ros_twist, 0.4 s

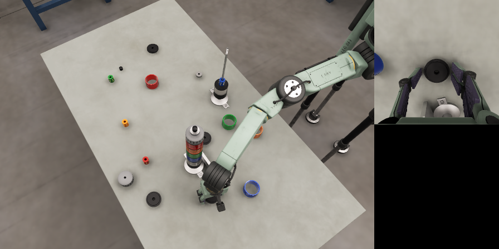R 928 39 20, -1 0 -100, 95 -31 -1, 67. Base. Camera 1137 211 1117, -24 -38 -89, -84 55 -1

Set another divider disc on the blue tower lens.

twist: {linear: {x: -0.001, y: -0.001, z: 0.007}, angular: {x: 0.00, y: 0.00, z: 0.00}}
gripper: {position: 0.054}
cmd_vel: {linear: {x: 0.000, y: 0.000}, angular: {z: 0.000}}
